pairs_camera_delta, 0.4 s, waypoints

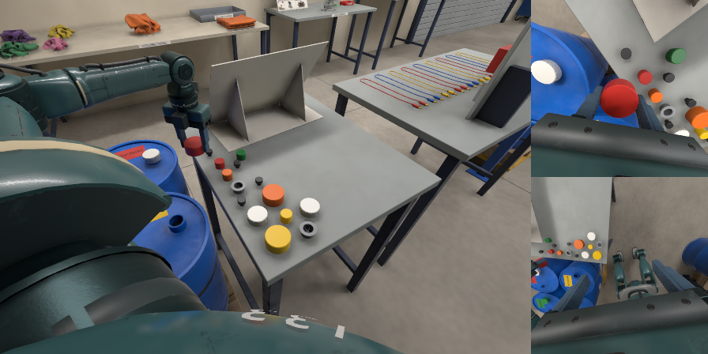R 212 -156 186, 0 72 69, 77 45 -46, 110. L -199 -91 677, 0 72 69, 96 21 -21, 58. Base. Head 40 44. Camera 494, 0 -72 -69

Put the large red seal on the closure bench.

L: position x=+150 y=+8 z=+14 rotation rx=+0.0 ry=+5.2 rz=+4.3 grip=-10 | base forward=+0 left=+0 turn_left=+0.0
